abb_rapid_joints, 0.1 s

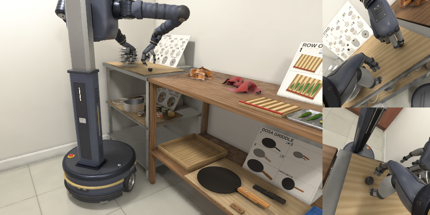R joints 84 78 -113 126 98 -61 -79, 305 -288 923, 10 -18 -98, -47 86 -21, 46, tips 15 16 124, 23 77 125, 6 77 125, -10 40 66, -21 39 59. L joints 57 8 -93 120 24 -84 66, 324 -128 937, 0 0 -100, -73 68 0, 22, tips 15 -28 124, 23 -65 126, 6 -65 125, -10 -40 66, -21 -39 59. Torso joints 772. Base. Camera -1332 -841 1168, 91 26 -33, 28 -96 2
T_ROB_R: MoveAbsJ [84.4,78.4,-112.6,125.6,98.4,-61.1,-79.2], vmax, fine, tool0;
T_ROB_R: g_MoveTo 46.4;
T_ROB_R: Set_thumb [14.8,16.0,124.0];
T_ROB_R: Set_index [23.2,77.4,125.2];
T_ROB_R: Set_middle [5.8,77.4,125.1];
T_ROB_R: Set_ring [-9.8,39.9,66.2];
T_ROB_R: Set_little [-21.4,39.1,59.4];
T_ROB_L: MoveAbsJ [57.3,7.9,-93.4,119.6,23.7,-83.8,66.2], vmax, fine, tool0;
T_ROB_L: g_MoveTo 21.6;
T_ROB_L: Set_thumb [14.9,-28.4,124.4];
T_ROB_L: Set_index [23.3,-65.1,125.9];
T_ROB_L: Set_middle [5.9,-64.7,125.4];
T_ROB_L: Set_ring [-9.9,-39.8,65.7];
T_ROB_L: Set_little [-21.2,-38.9,59.4];
Set_torso [771.9];
Set_base [0.0,0.0,0.0];

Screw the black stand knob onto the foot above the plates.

T_ROB_R: MoveAbsJ [83.1,77.7,-113.1,124.7,97.7,-59.9,-80.2], vmax, fine, tool0;
T_ROB_R: g_MoveTo 45.9;
T_ROB_R: Set_thumb [15.1,16.6,123.9];
T_ROB_R: Set_index [23.2,77.4,125.3];
T_ROB_R: Set_middle [5.8,77.5,125.1];
T_ROB_R: Set_ring [-9.9,40.0,65.7];
T_ROB_R: Set_little [-20.8,39.6,58.9];
T_ROB_L: MoveAbsJ [57.3,7.9,-93.4,119.6,23.7,-83.7,66.2], vmax, fine, tool0;
T_ROB_L: g_MoveTo 21.8;
T_ROB_L: Set_thumb [14.9,-28.5,124.6];
T_ROB_L: Set_index [23.3,-65.6,125.8];
T_ROB_L: Set_middle [6.4,-64.9,125.7];
T_ROB_L: Set_little [-21.0,-38.9,59.5];
Set_base [0.1,0.0,0.0];
